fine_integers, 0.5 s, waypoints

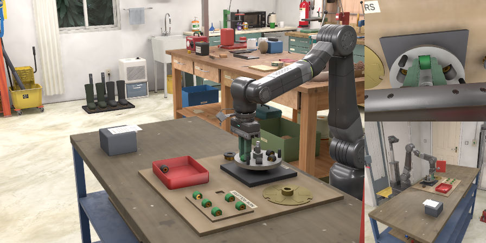R 517 27 1167, 0 0 -100, 9 -100 0, 19. Base. Camera 1196 1336 1705, -32 -91 -27, -94 34 -3
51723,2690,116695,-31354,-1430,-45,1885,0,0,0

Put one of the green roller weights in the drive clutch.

51733,2667,116675,-31347,-1432,-52,2883,3,-6,0
